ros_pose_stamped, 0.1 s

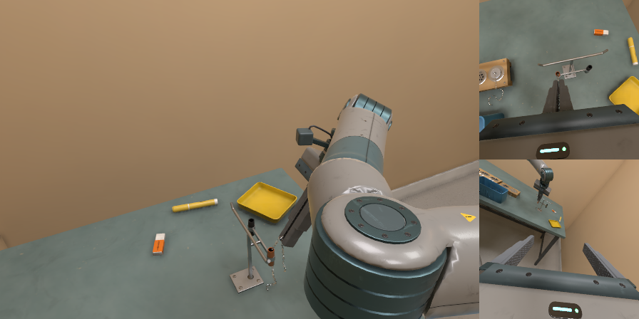R 593 -39 1176, 10 92 -37, 92 5 40, 128. L 397 625 987, -4 51 -86, 100 9 0, 3. Camera -60 816 1493, 81 -19 -55, -25 -97 -5
right_pose: {position: {x: 0.5925, y: -0.0392, z: 1.1763}, orientation: {x: -0.480, y: -0.673, z: -0.492, w: 0.273}}
right_gripper: {position: 0.1280}
left_pose: {position: {x: 0.3974, y: 0.6251, z: 0.9868}, orientation: {x: -0.652, y: -0.710, z: -0.179, w: 0.196}}
left_gripper: {position: 0.0034}

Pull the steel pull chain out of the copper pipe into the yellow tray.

right_pose: {position: {x: 0.5924, y: -0.0390, z: 1.1764}, orientation: {x: -0.480, y: -0.673, z: -0.493, w: 0.273}}
left_pose: {position: {x: 0.3975, y: 0.6329, z: 1.0474}, orientation: {x: -0.652, y: -0.710, z: -0.179, w: 0.198}}
left_gripper: {position: 0.0003}
